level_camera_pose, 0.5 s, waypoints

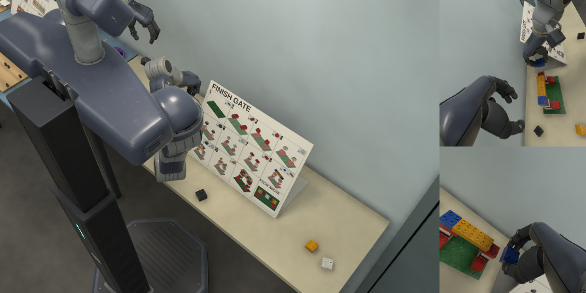R -124 1150 1091, 3 100 -4, 65 1 76, 26, tips 16 26 124, 24 66 125, 6 66 125, -10 43 56, -22 42 51. L -274 1016 1246, 0 100 0, -97 0 22, 42, tips 15 -18 125, 24 -75 125, 6 -75 125, -10 -41 66, -21 -39 59. Base. Camera 1328, 0 80 60, 100 1 0
R469788523503600496565501576026t500500500i500500500m500500500r500500500l500500500 L431754561500600500403500522042t500500500i500500500m500500500r500500500l500500500 B500500500

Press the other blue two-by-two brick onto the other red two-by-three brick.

R470799529500600500565500576011t503532488i498483494m500485494 Lm500499500r500500499l501500500
